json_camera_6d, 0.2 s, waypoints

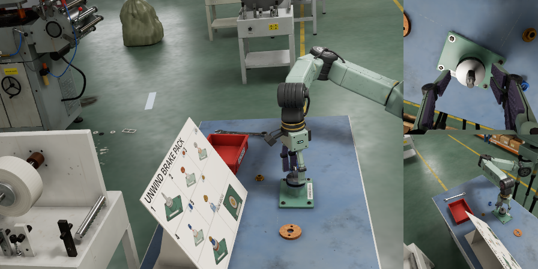R 276 110 1396, 13 89 44, -25 -40 88, 72. Base. Camera 830, -13 -89 -44
{"arm": {"position": [0.276, 0.110, 1.396], "rotation": [-0.959, 0.225, -0.171, -0.251, -0.404, 0.880], "gripper": 0.072}, "base": [0.000, 0.000, 0.000]}

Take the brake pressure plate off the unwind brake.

{"arm": {"position": [0.277, 0.115, 1.399], "rotation": [-0.960, 0.221, -0.170, -0.249, -0.405, 0.880], "gripper": 0.072}, "base": [0.000, 0.000, 0.000]}
